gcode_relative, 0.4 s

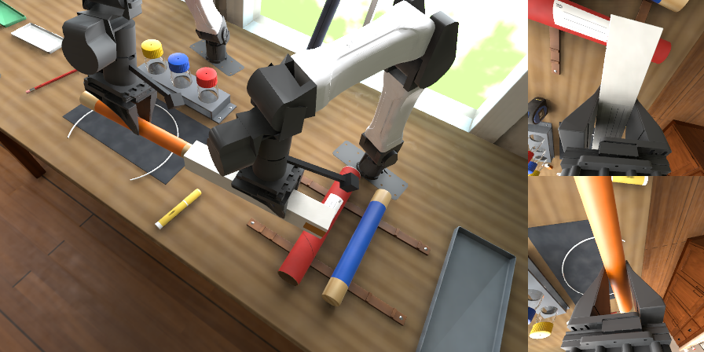R 455 -65 154, 24 -1 -97, 93 30 22, 31. L 360 254 127, 0 4 -100, 95 30 1, 44. Camera 620 388 646, -44 -34 -83, -69 71 8

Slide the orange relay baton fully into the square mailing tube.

T1 G91 G1 X-12.7 Y41.1 Z-7.0 A0.9 B0.3 C0.2 S27.1
T2 G91 G1 X0.0 Y0.0 Z0.0 A0.0 B0.0 C0.0 S39.8
